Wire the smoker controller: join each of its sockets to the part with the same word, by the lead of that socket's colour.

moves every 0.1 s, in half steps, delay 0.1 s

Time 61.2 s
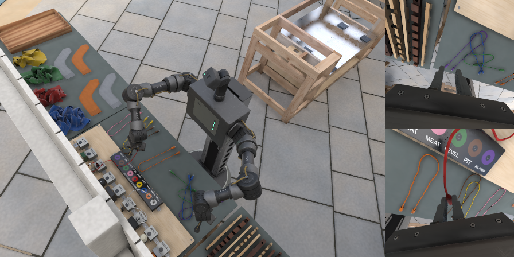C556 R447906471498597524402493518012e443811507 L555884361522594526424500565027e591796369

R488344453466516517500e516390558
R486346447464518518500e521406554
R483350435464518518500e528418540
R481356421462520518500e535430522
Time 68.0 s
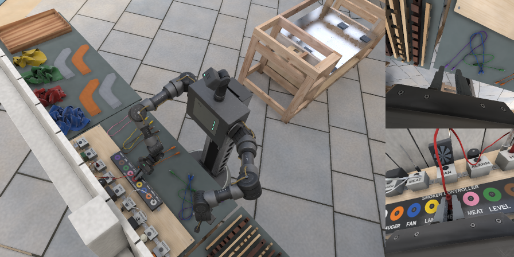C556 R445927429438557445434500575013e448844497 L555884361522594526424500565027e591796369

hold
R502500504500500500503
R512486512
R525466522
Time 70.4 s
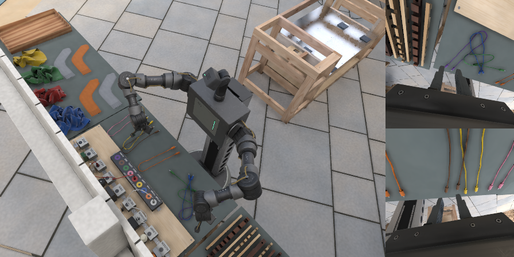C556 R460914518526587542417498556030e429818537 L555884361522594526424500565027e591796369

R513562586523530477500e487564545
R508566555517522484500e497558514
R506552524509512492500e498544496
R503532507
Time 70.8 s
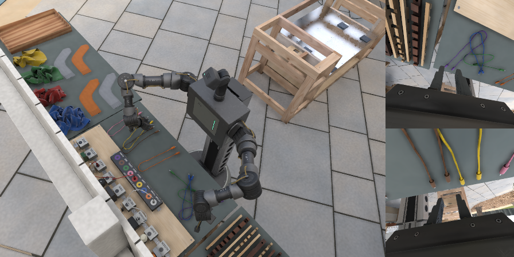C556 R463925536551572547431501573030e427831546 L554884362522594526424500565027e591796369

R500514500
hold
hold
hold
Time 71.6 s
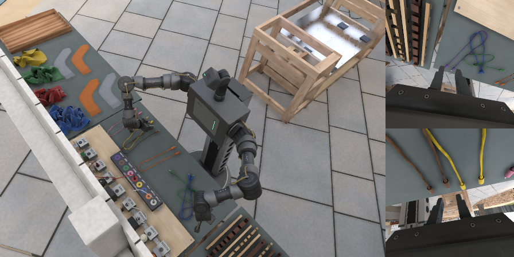C556 R463930536553571547433500574030e427834546 L555884361522594526424500565027e591796369

R503552501500500500497
R500542500500500500496
R500528500
R500516500
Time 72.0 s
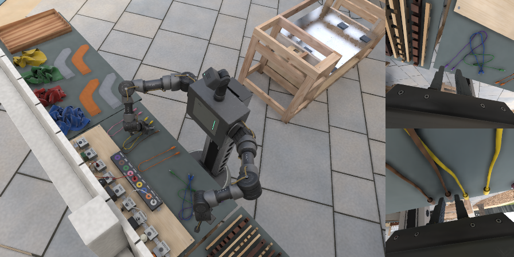C556 R463939537553570548433500574023e427841543 L554884361522594526424500565027e591796369

R500508500499500503500
hold
hold
R500502500500500500477
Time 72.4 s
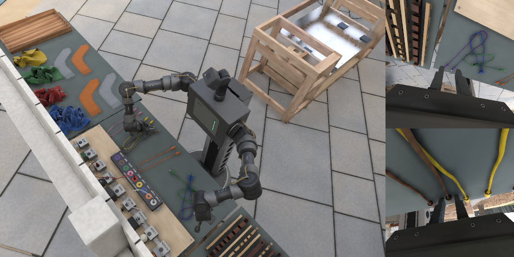C556 R463940536552571547433500574023e428842543 L555884361522594526424500565027e591796369

hold
hold
hold
hold
hold
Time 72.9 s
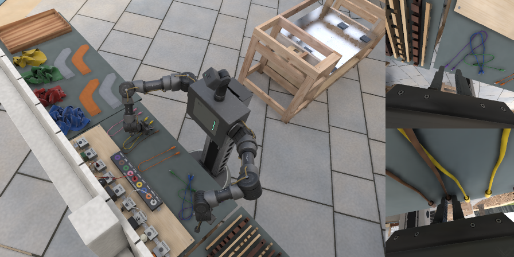C556 R464940536552571547433500574013e428842542 L555884361522594526424500565027e591796369

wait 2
R497480499
R496456495497500503500
R492424486490502513500
R487404480484504524500
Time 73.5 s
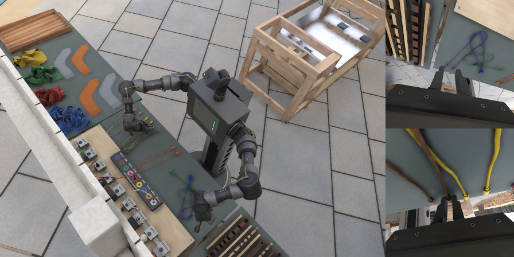C556 R463937536552571547433500574013e427839544 L554884361522594526424500565027e591796369

R480392463477506534500e498398562
R472392449472508540500e507396556
R461400430468508546500
R452414414467508549500
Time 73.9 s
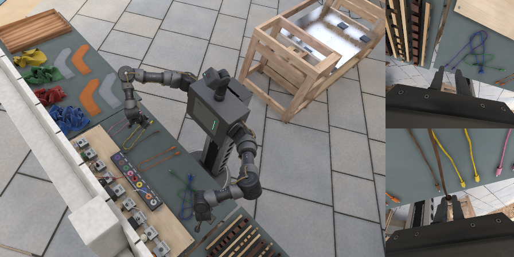C556 R459917529536587534436497577013e427821555 L555884361522594526424500565027e591796369

R445434397466508552500
R441454388464508552500
R436470382464508552500e509470450
R435480378462510553500e510478437
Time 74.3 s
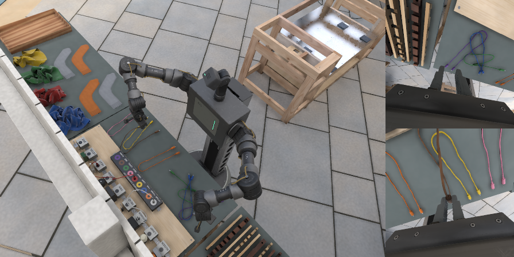C556 R449903510504599510442494581012e429808555 L555884361522594526424500565027e591796369

R434488376462510553500
R434494376465508554500
R432502377466508552500
R433512379465508550500e517532397
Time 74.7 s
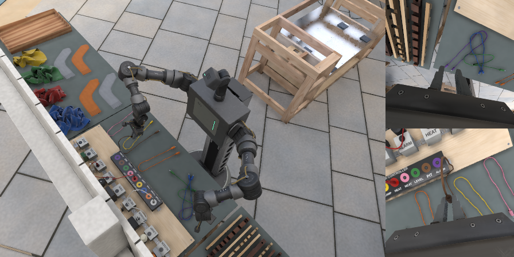C556 R436900486469594487449495586012e431806541 L555884361522594526424500565027e591796369

R436538386468506546500
R442562401472506542500
R458580433482504529500
R472582466491502515500
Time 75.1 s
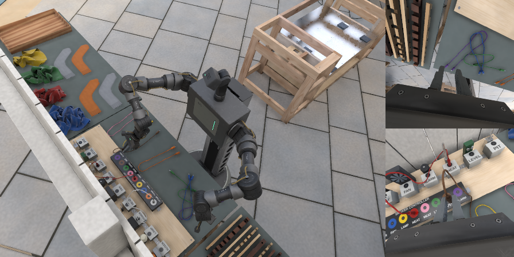C556 R424905463441576471455499589012e434816522 L555884361522594526424500565027e591796369

R487564490496500506500
R494540501
R499520503
hold
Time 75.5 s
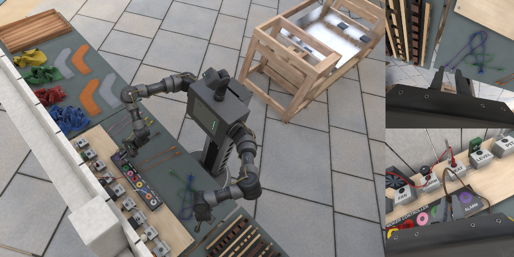C556 R420917459436570468456500590012e434828518 L554884361522594526424500565027e591796369

hold
hold
hold
R503510497
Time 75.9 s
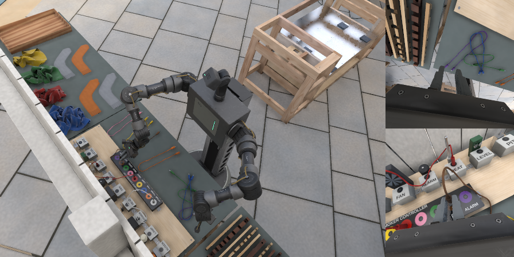C556 R420919459436570468456500590012e434828518 L555884361522594526424500565027e591796369

R506518493
R506522493
R501518497
R500514500
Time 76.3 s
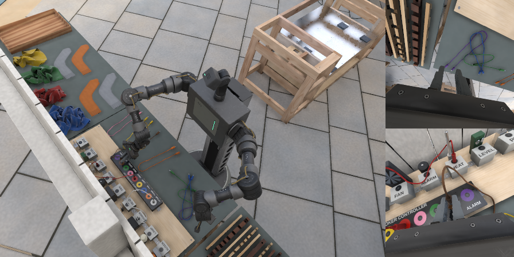C556 R421922458436570468456500590012e435831516 L555884361522594526424500565027e591796369

R501512502
R501510502e493520509
R500510500e497524512
R500510500e497518508
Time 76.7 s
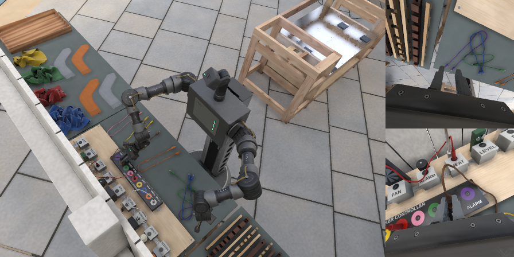C556 R421924458436570468456500590012e435833517 L555884361522594526424500565027e591796369

R500512500e499512503
hold
hold
hold
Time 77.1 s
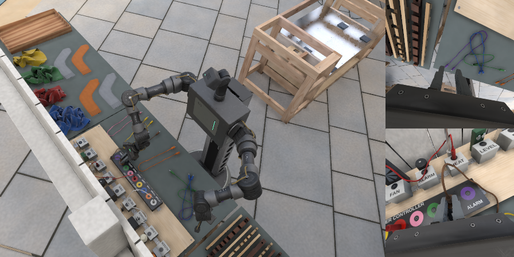C556 R421925458436569468456500590012e434836518 L555884361522594526424500565027e591796369

R501512502501500497500
R501520502503500497500
R501526502
R503530501502498495500
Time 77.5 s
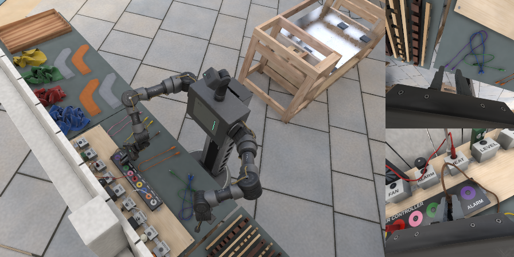C556 R420926458436570468456500590012e434837518 L555884361522594526424500565027e591796369

R501530502
R503528501503500492500
hold
R503528501504500494500
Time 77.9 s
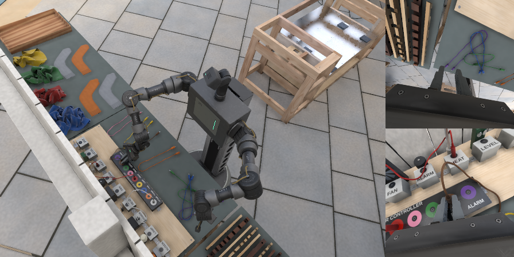C556 R420927458436570468456500590012e434838518 L555884362522594526424500565027e591796369

R501518502502500495500
R501508502501498497500
R501502502
R501500502
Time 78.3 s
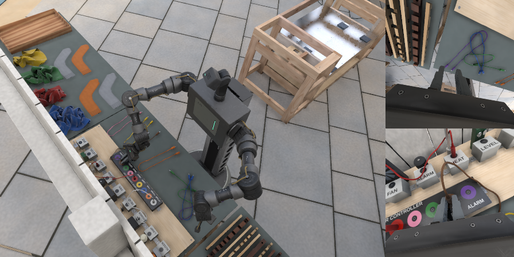C556 R420927458436570468455500590012e434838518 L555884361522594526424500565027e591796369

hold
hold
hold
hold
R503498501500502500515
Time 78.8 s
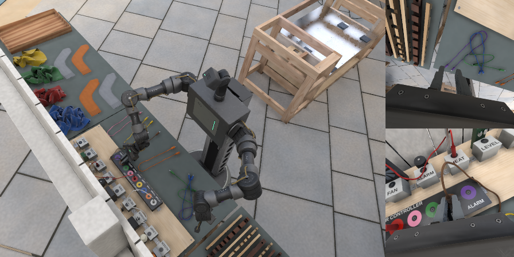C556 R420927458436570468455500589012e434838519 L555884361522594526424500565027e591796369

hold
hold
hold
R506490504500500500503
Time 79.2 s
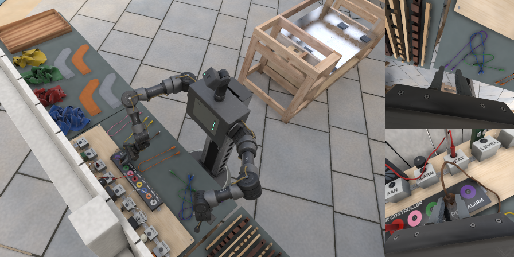C556 R421927458436570468456500590027e434838518 L555884361522594526424500565027e591796369

R517472510
R533446516505498496500
R545420520510496487500e501424493
R552402530520494476500e504382505
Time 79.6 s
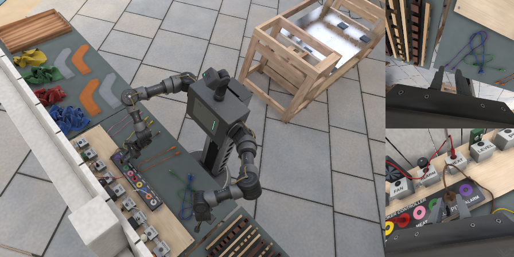C556 R425920460438572469455500589030e434834518 L554884361522594526424500565027e591796369

R557394541530490463500e504364529
R564418564539488453500e506370545
R575458590543486447500e500410556
R581496609545486444500e490460559
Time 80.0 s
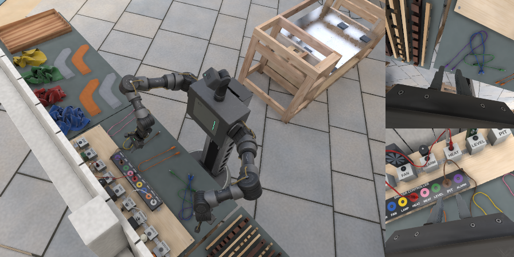C556 R437903470460590482448494585030e435811522 L555884361522594526424500565027e591796369

R582520615545486442500e485498552
R581530613547486441500
R578536612547486441500
R578538612545486442500
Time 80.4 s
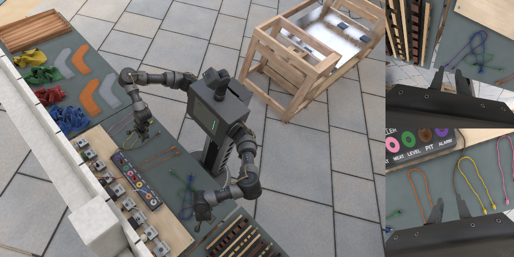C556 R453906492496600509437491577030e433807532 L555884361522594526424500565027e591796369

R577540613545486444500
R577548615544486444500
R574558612542486445500e493578488
R562566595537488454500
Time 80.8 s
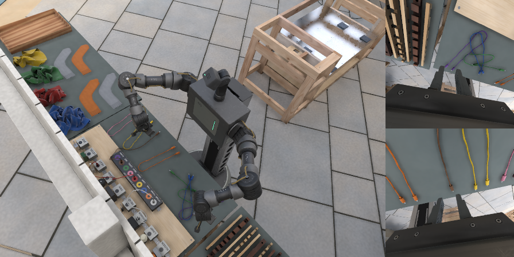C556 R467915514530587538427495568030e430817535 L555884361522594526424500565027e591796369

R546570567528490464500
R526562537517494478500
R512544517509498490500
R502524504
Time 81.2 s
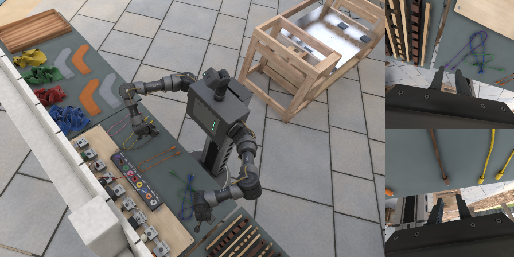C556 R475928526545571554423500564030e430833530 L555884361522594526424500565027e591796369

hold
R500502500
hold
hold
hold
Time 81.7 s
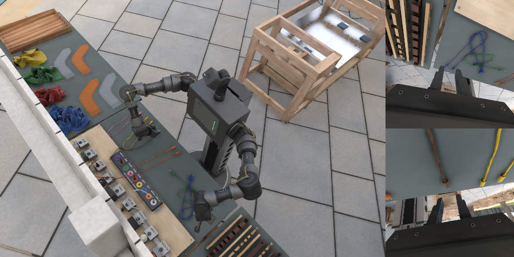C556 R476930526545571555423500564030e430836529 L555884361522594526424500565027e591796369

R503524501500498500497
R503546501500496500494
R503552501
R501540497500500500497
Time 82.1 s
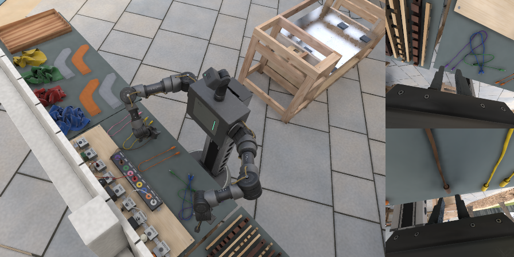C556 R476935526544570556422500562024e431839528 L555884361522594526424500565027e591796369

R501528497
R500518500
R499508503498500501500
hold
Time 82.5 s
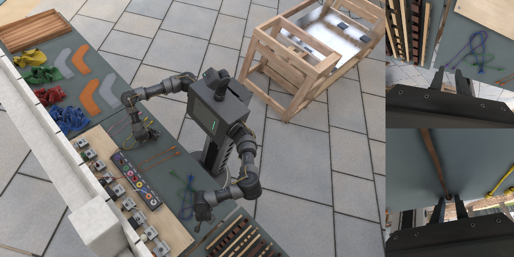C556 R476940526544570556422500563023e432844526 L555884361522594526424500565027e591796369

hold
R501504502500500500477
hold
hold
hold
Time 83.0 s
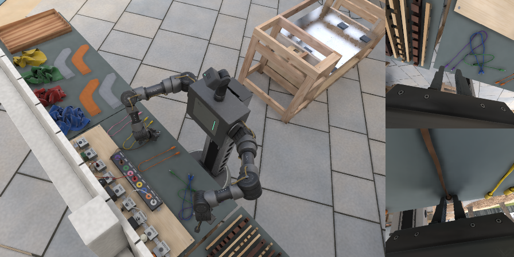C556 R476940526544570555422500562013e432844526 L555884361522594526424500565027e591796369

R499504503
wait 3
R487480499
R471454497497500503500
R450418491492500506500e484416529
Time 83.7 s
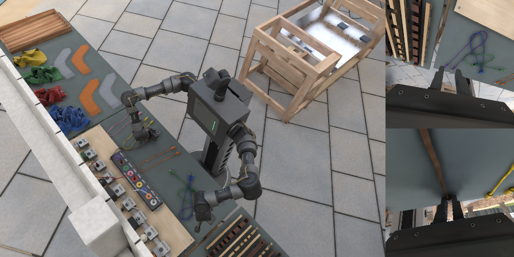C556 R475939526544571555422500562012e432844526 L555884361522594526424500565027e591796369

R436394488487498510500e487392540
R423372483480498515500e490372559
R416362482477498517500e498366572
R412358481473498518500e511366576
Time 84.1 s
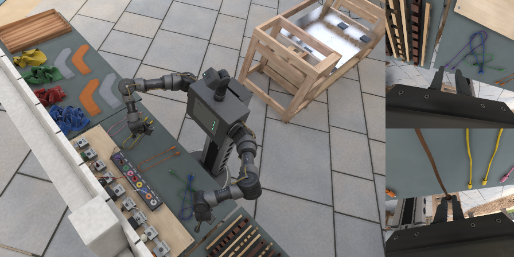C556 R463920523539578549421500562012e429824535 L555884361522594526424500565027e591796369

R407358481472498521500e525362574
R402360479471500523500e534374570
R394364476469500524500e537396567
R382376474467498525500e533422562
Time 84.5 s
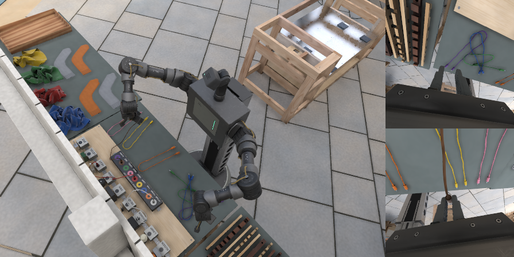C556 R445892519527591532421502561012e433797550 L555884361522594526424500565027e591796369

R370392471467496525500e529444547
R353408467465498526500e522462532
R344424467465498526500
R334438462464498528500
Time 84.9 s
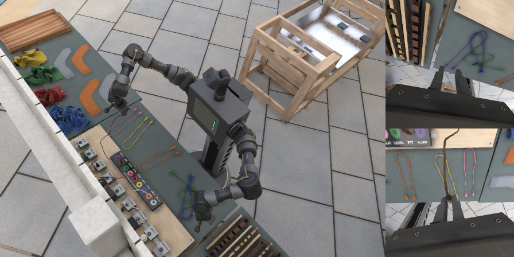C556 R420870513511599511420503560012e439785560 L555884361522594526424500565027e591796369

R330450464464498528500
R325456462462498529500
R325464462462498529500e475544467
R327486463464498528500e465568450
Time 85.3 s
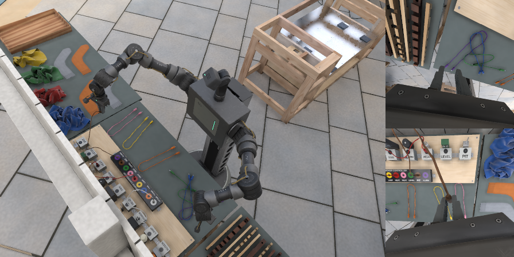C556 R388858506494599486418503558012e438786558 L555884361522594526424500565027e591796369

R336516463468500527500e464586437
R363570465468500527500e461602475
R397618468470500526500
R434656478469500524500
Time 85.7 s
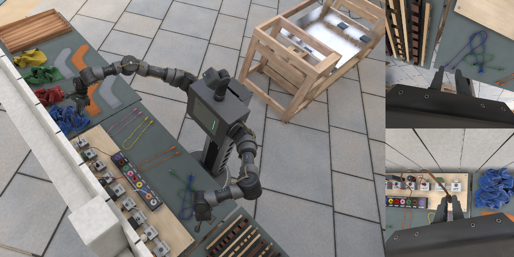C556 R357860499478591464417502556012e432800548 L555884361522594526424500565027e591796369

R462666483468500522500
R478674483469500520500
R485670480473498518500
R490652482481500512500
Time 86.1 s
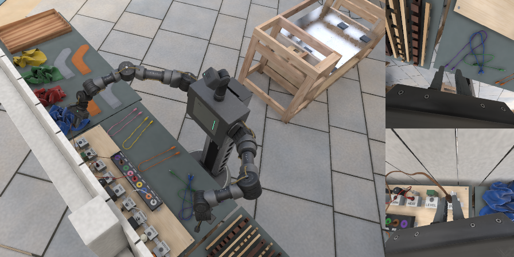C556 R347890495465578448417500556012e426825561 L555884362522594526424500565027e591796369

R496628485489500509500
R499588492
R502556495
R502526499
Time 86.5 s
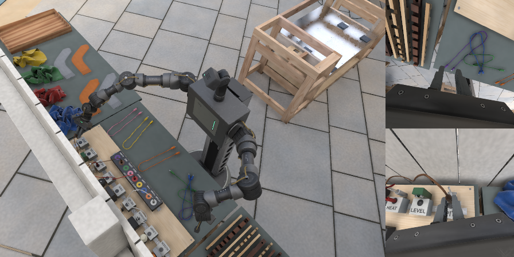C556 R345915492461570441416500555012e427843560 L554884361522594526424500565027e591796369

hold
hold
hold
hold
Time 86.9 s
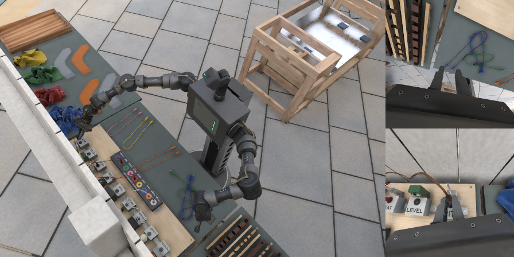C556 R345918492460570441417500555012e427846559 L555884361522594526424500565027e591796369

hold
R506510498
R510518493498500501500
R508522494
R504518498
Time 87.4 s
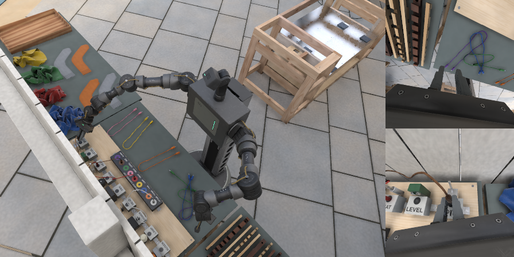C556 R346920491460570440417500555012e427847559 L555884361522594526424500565027e591796369

R500514500
R500510500
R500508500
R500510500
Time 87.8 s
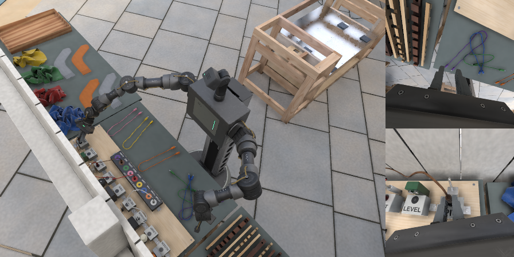C556 R346923491460570440417500555012e428849558 L555884361522594526424500565027e591796369

R500510500
R500512500
hold
hold
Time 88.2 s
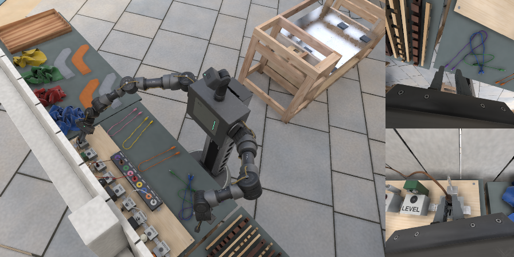C556 R346924491460569440417500555012e428850558 L555884361522594526424500565027e591796369

hold
R502516499501500497500
R502524499
R502530499503500497500
R502532499
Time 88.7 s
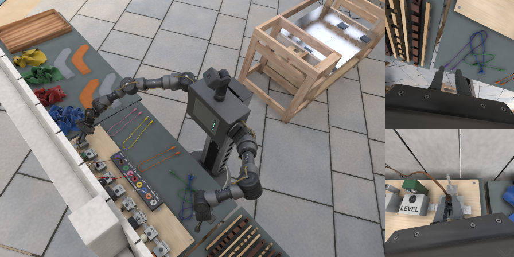C556 R346925492460569440417500555012e428851557 L555884361522594526424500565027e591796369

R502536499505500496500
R502538499
hold
R503528501
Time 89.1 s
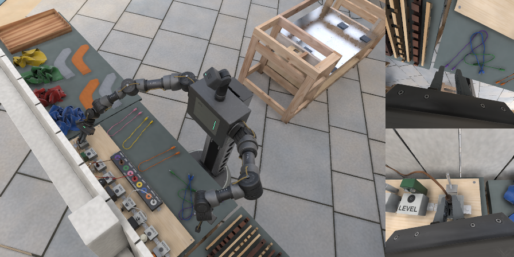C556 R346926491460569440417500556012e428853555 L555884362522594526424500565027e591796369

R503518501
R502508499501500497500
R502504499
R502500499
